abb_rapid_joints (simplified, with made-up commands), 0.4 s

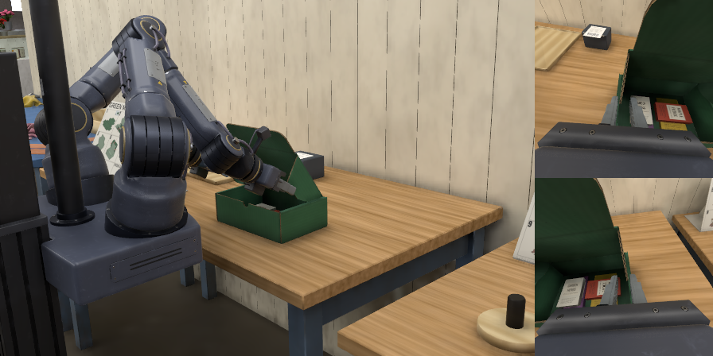R joints -66 77 -59 142 -2 -55 53, 447 -143 130, 84 0 -54, -2 -100 -3, 20. L joints -1 55 26 137 -144 79 145, 446 79 131, 84 0 -55, 2 -100 3, 20. Torso joints 539. Base. Camera -480 -1127 531, 64 72 -27, 74 -67 -4
T_ROB_R: MoveAbsJ [-66.0,77.2,-59.4,142.0,-1.9,-55.2,52.9], v10, fine, tool0;
T_ROB_R: g_MoveTo 20.5;
T_ROB_L: MoveAbsJ [-1.4,55.5,25.6,137.0,-144.0,78.6,145.1], v10, fine, tool0;
T_ROB_L: g_MoveTo 20.5;
Set_torso [539.5];
Set_base [0.0,0.0,0.0];

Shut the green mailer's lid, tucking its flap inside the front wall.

T_ROB_R: MoveAbsJ [-62.0,64.6,-67.1,147.1,-19.4,-55.3,51.4], v150, fine, tool0;
T_ROB_L: MoveAbsJ [2.1,45.4,29.5,142.9,-137.8,71.1,141.4], v150, fine, tool0;
